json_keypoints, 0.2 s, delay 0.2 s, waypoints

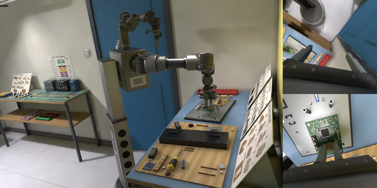R 492 -328 85, -1 0 -100, 56 -83 -1, 20. L 431 290 510, 0 0 -100, 44 90 0, 110. Base. Camera -419 -1638 738, 29 91 -30, 93 -35 -15
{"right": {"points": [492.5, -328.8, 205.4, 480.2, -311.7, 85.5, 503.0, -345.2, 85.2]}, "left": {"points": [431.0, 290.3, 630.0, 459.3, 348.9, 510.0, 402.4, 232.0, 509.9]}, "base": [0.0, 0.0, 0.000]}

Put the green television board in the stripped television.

{"right": {"points": [496.3, -324.5, 174.8, 487.5, -312.2, 54.9, 504.2, -335.9, 54.7]}, "left": {"points": [430.4, 289.0, 630.5, 458.8, 347.6, 510.6, 401.9, 230.7, 510.4]}}
